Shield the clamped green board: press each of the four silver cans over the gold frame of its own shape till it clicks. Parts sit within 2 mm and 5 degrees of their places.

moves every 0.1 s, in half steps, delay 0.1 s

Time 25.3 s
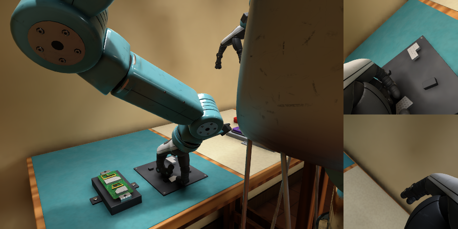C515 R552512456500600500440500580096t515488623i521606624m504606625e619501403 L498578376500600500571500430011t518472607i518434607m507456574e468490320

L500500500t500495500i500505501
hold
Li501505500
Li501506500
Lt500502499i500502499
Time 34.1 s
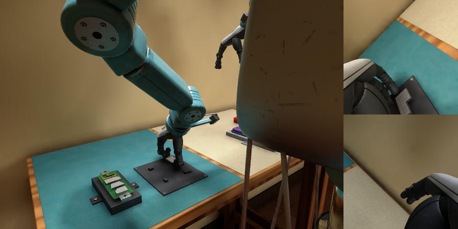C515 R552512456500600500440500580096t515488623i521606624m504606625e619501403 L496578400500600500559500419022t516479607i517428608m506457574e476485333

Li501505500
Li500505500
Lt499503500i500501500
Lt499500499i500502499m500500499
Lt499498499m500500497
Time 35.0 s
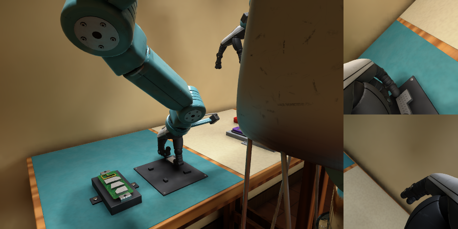C515 R552512456500600500440500580096t515488623i521606624m504606625e619501403 L496577400500600500559500419019t517478607i517431608m506457571e476485333

Lt500496498i501507497m500500497
hold
L500496500m500500497
L500484500
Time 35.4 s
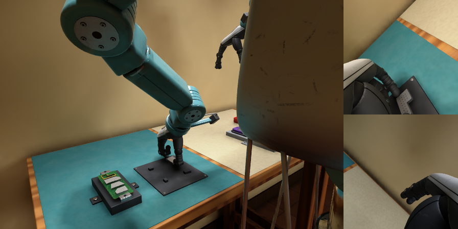C515 R552512456500600500440500580096t515488623i521606624m504606625e619501403 L496577400500600500559500419019t517477607i517431608m506456567e476485333

L496472498500490500500i501507498m500500497
L489464491500474500500e486484502
L470462476500452500500e483486497
L445462459500430500500m500499498e479494487
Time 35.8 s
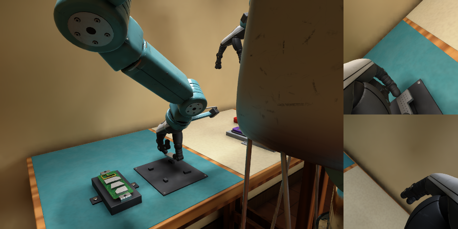C515 R552512456500600500440500580096t515488623i521606624m504606625e619501403 L493570398500600500572500431018t517477607i517431608m506456564e473482333

L428468444500416500500e478502477
L421478437500410500500e481508474
L417490435499408501500e487510474
L417498435497408500500e489512474
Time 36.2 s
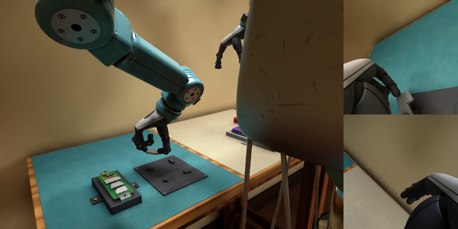C515 R552512456500600500440500580096t515488623i521606624m504606625e619501403 L480565387500600501598500479019t517477607i517431608m506455562e468483327

L420506435497412500500e492512477
L421512437499414501500e495512480
L435516449500428500500
L459518468500450500500
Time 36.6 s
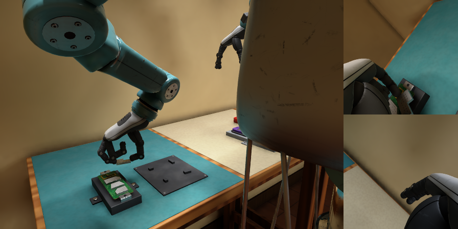C515 R552512456500600500440500580096t515488623i521606624m504606625e619501403 L462567373501600500589499546019t517477607i517431608m506455562e467486323

L479516484499472501500
hold
hold
hold
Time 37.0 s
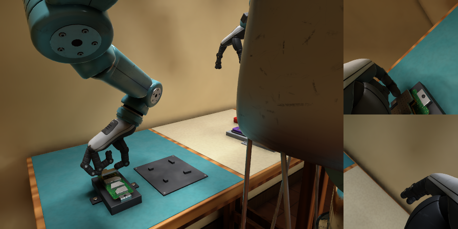C515 R552512456500600500440500580096t515488623i521606624m504606625e619501403 L459569371500600500582500557019t517477607i517431608m506455562e468487323

L501506501503502503500
L501512501503504506500
L503514500
L500510500
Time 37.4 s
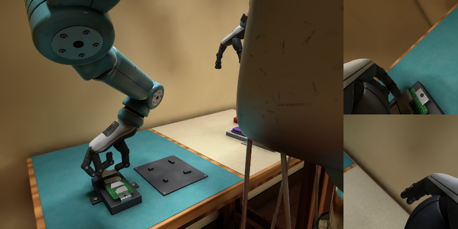C515 R552512456500600500440500580096t515488623i521606624m504606625e619501403 L459571371498600501583502555019t517477607i517431608m506455562e469488323

L500508500
L500508500
hold
hold
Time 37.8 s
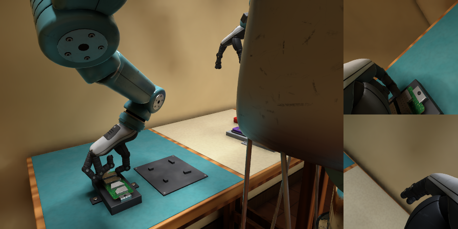C515 R552512456500600500440500580096t515488623i521606624m504606625e619501403 L459572371497600501583502555019t517477607i517431608m506455562e470489324

hold
L500502500t499498499i501504498
L500500500t501500500i500501500
Lt500501500i500499500
L500498500t500502500i500498500
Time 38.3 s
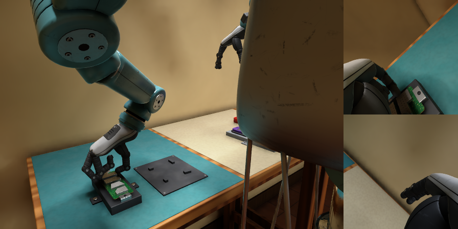C515 R552512456500600500440500580096t515488623i521606624m504606625e619501403 L459572371498600501583502555019t517477607i517431608m506455562e470489324

L500492500t499503500i499497500
L501484501t499505500i499494500m500501502
L515488513500500497500t499502500i499496500m500501506
L528496523499500496500m500501509
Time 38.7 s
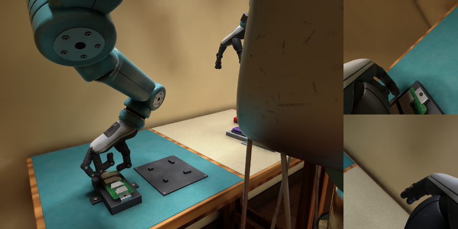C515 R552512456500600500440500580096t515488623i521606624m504606625e619501403 L460570372498600501583501555026t516482607i516425608m506456565e469488324

L529504522499500496500m500500508
L519510515m500500506
L508520506
L503526503
